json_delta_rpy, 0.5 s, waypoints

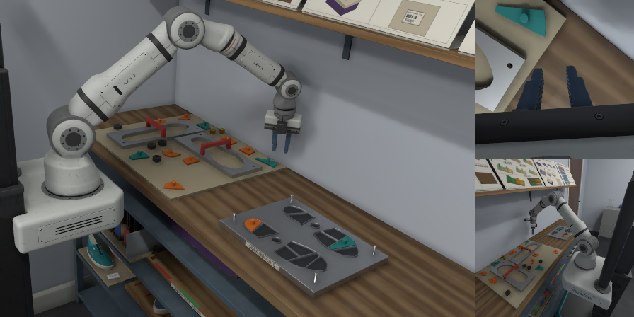R 692 -148 104, 13 11 -99, 64 -77 0, 28. Base. Camera -442 -1271 763, 59 69 -41, 78 -62 9

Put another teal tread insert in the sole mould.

{"arm": {"position": {"x": 25.9, "y": 74.7, "z": -45.5}, "rotation": {"roll": 0.1, "pitch": -0.3, "yaw": -13.6}}}
